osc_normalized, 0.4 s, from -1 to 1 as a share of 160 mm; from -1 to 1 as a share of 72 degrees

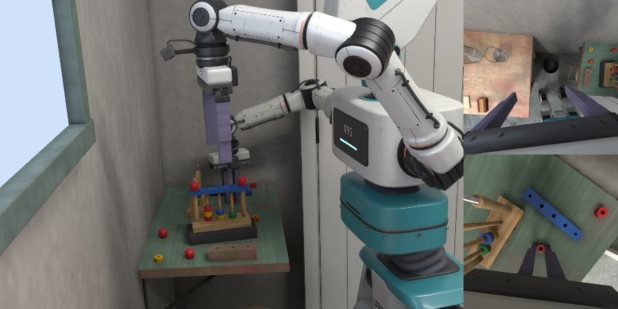R 312 -626 15, 0 0 -100, -98 -18 0, 22. L 474 121 415, 0 0 -100, 0 -100 0, 128. Base. Camera 674 1291 750, -18 -94 -28, -98 21 -6

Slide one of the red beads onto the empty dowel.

[0.010, -0.005, 0.225, 0.000, 0.000, 0.000, 1.00, 0.000, 0.000, 0.000, 0.000, 0.000, 0.000, -1.00, 0.000, 0.000, 0.000]
